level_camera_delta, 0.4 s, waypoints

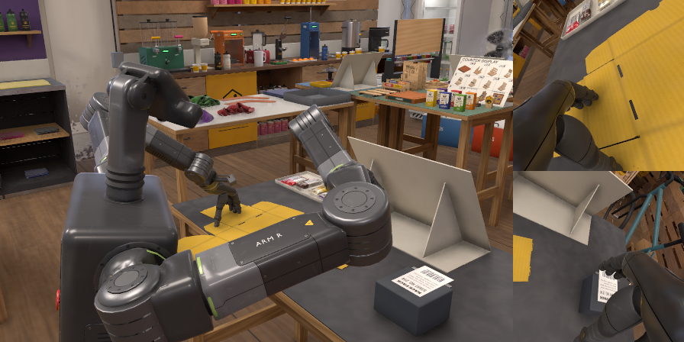R 201 419 961, 0 100 0, 96 0 28, 96, tips 15 -12 123, 21 106 124, 4 106 125, -13 107 122, -28 104 102. L -103 626 1386, 1 100 2, -53 2 -85, 96, tips 15 11 123, 21 -104 125, 4 -103 125, -13 -105 122, -28 -103 103. Base. Camera 643, -1 32 95, 100 2 0

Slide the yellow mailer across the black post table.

R500500502500500500500 L498473501498498502481t500485501i500513501m500510500r500511500l500507503 B500500500
